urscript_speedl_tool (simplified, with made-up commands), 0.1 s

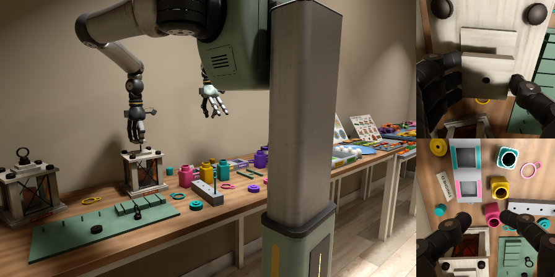R 7 97 1167, 0 100 -1, 61 -1 -80, 29, tips 0 -24 145, 23 102 129, 0 23 146, -23 101 131. L -319 188 1038, 0 100 0, 57 0 -82, 47, tips 0 33 145, 23 -32 146, 0 -32 146, -23 -32 146. Base. Camera 426, 0 18 98, 100 2 0

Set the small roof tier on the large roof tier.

right: speedl(in_tool([0.005, 0.000, 0.001, 0.00, 0.00, 0.00]), a=5)
right: rq_move(195)
right: set_thumb([0.000, 0.000, 0.000])
right: set_index([0.000, 0.000, 0.000])
right: set_middle([0.000, 0.000, 0.000])
right: set_ring([0.000, 0.000, 0.000])
left: speedl(in_tool([0.010, 0.000, 0.016, 0.00, 0.00, 0.00]), a=5)
left: rq_move(189)
left: set_thumb([0.000, 0.000, 0.000])
left: set_index([0.000, 0.000, 0.000])
left: set_middle([0.000, 0.000, 0.000])
left: set_ring([0.000, 0.000, 0.000])
set_base([0.000, 0.000, 0.00])
